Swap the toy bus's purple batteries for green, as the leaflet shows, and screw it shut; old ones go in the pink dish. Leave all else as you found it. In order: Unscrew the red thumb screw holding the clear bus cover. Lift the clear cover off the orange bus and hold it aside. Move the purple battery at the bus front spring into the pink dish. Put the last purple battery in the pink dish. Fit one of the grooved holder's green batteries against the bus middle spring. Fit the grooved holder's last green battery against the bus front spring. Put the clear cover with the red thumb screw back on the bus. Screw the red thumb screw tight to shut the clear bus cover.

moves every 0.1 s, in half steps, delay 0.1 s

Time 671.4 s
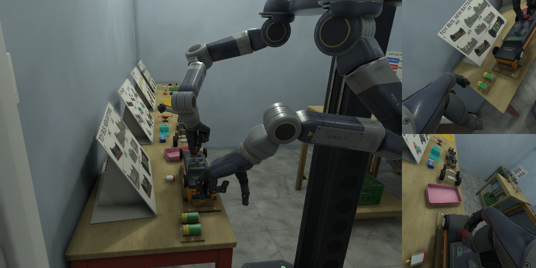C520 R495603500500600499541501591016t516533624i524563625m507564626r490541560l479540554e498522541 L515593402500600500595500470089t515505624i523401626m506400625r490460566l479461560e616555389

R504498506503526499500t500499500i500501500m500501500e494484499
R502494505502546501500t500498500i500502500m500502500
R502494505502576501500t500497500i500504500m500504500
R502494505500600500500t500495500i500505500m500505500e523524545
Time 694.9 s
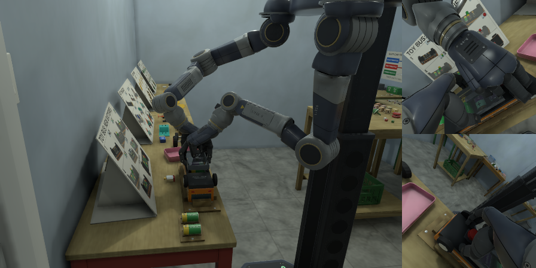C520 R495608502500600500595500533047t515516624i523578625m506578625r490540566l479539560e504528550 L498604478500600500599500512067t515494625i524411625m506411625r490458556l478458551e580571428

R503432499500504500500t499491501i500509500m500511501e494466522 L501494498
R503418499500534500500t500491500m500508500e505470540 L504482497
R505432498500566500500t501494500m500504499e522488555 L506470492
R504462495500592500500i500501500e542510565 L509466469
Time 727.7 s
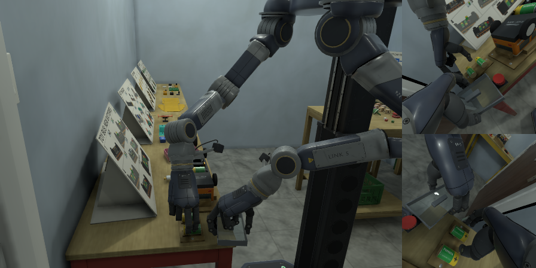C520 R494617412498598517516517403051t515514624i524579625m507580625r490541566l479539559e520547497 L521619405500600500600500495067t516494624i523411625m507411626r490457556l478458551e620547382

hold
hold
R504522502t500505500i500495500m500495500
R506542501
R505536503t500505500i500495500m500495500
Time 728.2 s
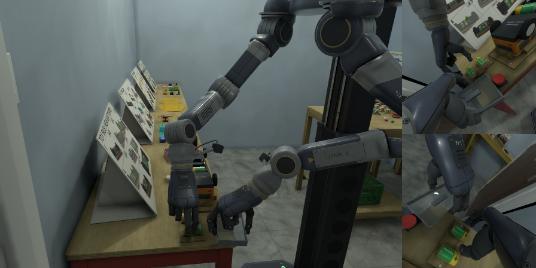C520 R494621412498598517516518403046t515516624i524577625m507577625r490541566l479539559e521547495 L521619405500600500600500495067t516494624i523411625m507411626r490457556l478458551e620547382

R504520502t500504500i500495500m500495500
Rt500504500i500496500m500495500 Lt502452488
Rt500504500i500496500m500495500
R501498503t500504500i500496500m500495500
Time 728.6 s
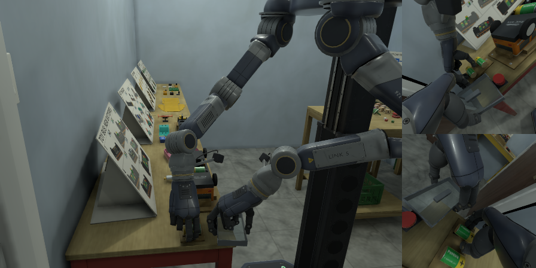C520 R494625412498598517516517403035t515521624i524571625m507571625r490541566l479539559e522547494 L521619405500600500600500495067t516494624i523411625m507411626r490457556l478458551e620547382

Rt500504500i500496500m500495500
Rt500504500i500496500m500495500
Rt500504500i500496500m500495500
Rt500504500i500496500m500495500
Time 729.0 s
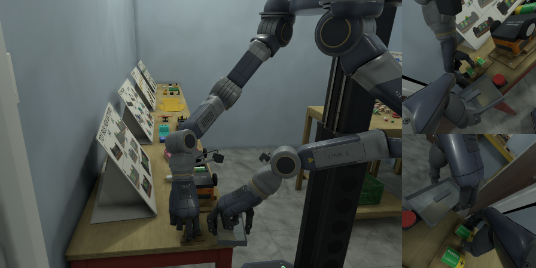C520 R494625412498598517516517403025t515526624i524566625m507565625r490541566l479539559e522547494 L521619405500600500600500495067t515494624i523411625m507411626r490457556l478458551e620547382

Rt500499500i500495500m499500500
Rt500504499i499499500m500498499
Rt501511497i499497499m500496498r500500498l500500499
Rt501518495i499495498m500493497r500500497l500500497
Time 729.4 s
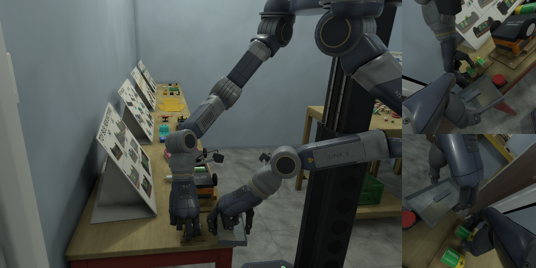C520 R494625412498598517516517403024t515526624i524564626m506564625r490541566l479539559e522547494 L521619405500600500600500495067t515494624i523411625m507411626r490457556l478458551e620547382

Rt502518495i499492497m499492497l501500497
R502496501m499491497r500500497
R502490501r500500497l501501498
R502480501l501500498
